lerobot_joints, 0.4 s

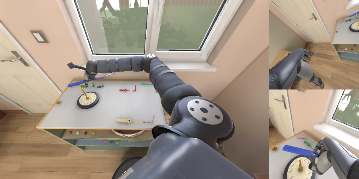R joints 84 37 -91 84 49 -55 94, 711 -160 172, 21 38 -90, 90 -44 2, 11, tips 18 28 107, 18 64 108, 6 45 63, -10 42 56, -22 42 51. L joints 30 88 7 121 88 -92 30, 415 401 373, 0 0 -100, -100 0 0, 96, tips 15 12 123, 21 -106 124, 4 -106 125, -13 -107 122, -28 -104 102. Torso joints 694. Base. Head -45 46. Camera 107 -57 606, 49 -49 -72, -71 -71 0
{"right_j1.pos": 84.1, "right_j2.pos": 37.5, "right_j3.pos": -90.6, "right_j4.pos": 83.6, "right_j5.pos": 49.4, "right_j6.pos": -54.9, "right_j7.pos": 94.1, "right_grip.pos": 12, "right_thumb_x.pos": 17.6, "right_thumb_y.pos": 28.2, "right_thumb_z.pos": 106.5, "right_index_x.pos": 17.5, "right_index_y.pos": 64.2, "right_index_z.pos": 107.9, "right_middle_x.pos": 6.3, "right_middle_y.pos": 44.8, "right_middle_z.pos": 63.1, "right_ring_x.pos": -10.4, "right_ring_y.pos": 42.3, "right_ring_z.pos": 56.0, "right_little_x.pos": -21.9, "right_little_y.pos": 41.9, "right_little_z.pos": 51.1, "left_j1.pos": 30.1, "left_j2.pos": 87.6, "left_j3.pos": 7.4, "left_j4.pos": 120.6, "left_j5.pos": 88.2, "left_j6.pos": -91.5, "left_j7.pos": 30.3, "left_grip.pos": 100, "left_thumb_x.pos": 15.0, "left_thumb_y.pos": 12.0, "left_thumb_z.pos": 123.1, "left_index_x.pos": 21.1, "left_index_y.pos": -105.6, "left_index_z.pos": 124.2, "left_middle_x.pos": 4.0, "left_middle_y.pos": -106.2, "left_middle_z.pos": 125.3, "left_ring_x.pos": -12.5, "left_ring_y.pos": -106.9, "left_ring_z.pos": 121.5, "left_little_x.pos": -28.2, "left_little_y.pos": -104.4, "left_little_z.pos": 102.2, "t1.pos": 693.5, "forward.pos": 0.0, "left.pos": 0.0, "turn_left.pos": 0.0, "pan.pos": -45.0, "tilt.pos": 45.9}

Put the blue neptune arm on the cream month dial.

{"right_j1.pos": 84.6, "right_j2.pos": 34.8, "right_j3.pos": -91.0, "right_j4.pos": 84.0, "right_j5.pos": 49.0, "right_j6.pos": -56.1, "right_j7.pos": 95.7, "right_grip.pos": 0, "right_thumb_x.pos": 17.7, "right_thumb_y.pos": 33.5, "right_thumb_z.pos": 103.8, "right_index_x.pos": 19.1, "right_index_y.pos": 55.7, "right_index_z.pos": 103.8, "right_middle_x.pos": 6.3, "right_middle_y.pos": 44.3, "right_middle_z.pos": 63.5, "right_ring_x.pos": -10.2, "right_ring_y.pos": 42.4, "right_ring_z.pos": 55.9, "right_little_x.pos": -21.3, "right_little_y.pos": 41.6, "right_little_z.pos": 51.3, "left_j1.pos": 29.1, "left_j2.pos": 89.4, "left_j3.pos": 7.5, "left_j4.pos": 120.4, "left_j5.pos": 89.3, "left_j6.pos": -90.0, "left_j7.pos": 30.4, "left_grip.pos": 100, "left_thumb_x.pos": 15.0, "left_thumb_y.pos": 12.0, "left_thumb_z.pos": 123.1, "left_index_x.pos": 21.1, "left_index_y.pos": -105.6, "left_index_z.pos": 124.2, "left_middle_x.pos": 4.0, "left_middle_y.pos": -106.2, "left_middle_z.pos": 125.3, "left_ring_x.pos": -12.5, "left_ring_y.pos": -106.9, "left_ring_z.pos": 121.5, "left_little_x.pos": -28.2, "left_little_y.pos": -104.4, "left_little_z.pos": 102.2, "t1.pos": 691.3, "forward.pos": 0.0, "left.pos": 0.0, "turn_left.pos": 0.0, "pan.pos": -45.0, "tilt.pos": 45.9}
